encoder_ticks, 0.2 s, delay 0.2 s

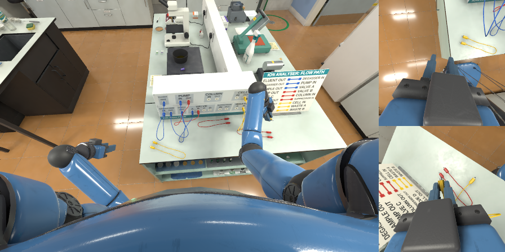R joints 17 25 82 -39 -107 107, 509 -490 993, -23 -56 -80, -73 65 -24, 14. L joints 42 -8 135 27 -108 -47, 382 360 1026, 48 -15 -87, -30 -95 0, 30. Torso joints 760. Base. Camera 97 -5 1669, 50 -4 -87, -8 -100 0
2245,2338,2978,1605,832,3263,14,2528,1957,3578,2353,819,1514,30,760,0,0,2048

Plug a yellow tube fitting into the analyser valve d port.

2162,2352,3082,1395,900,2926,0,2529,1957,3579,2354,819,1514,30,760,0,0,2048
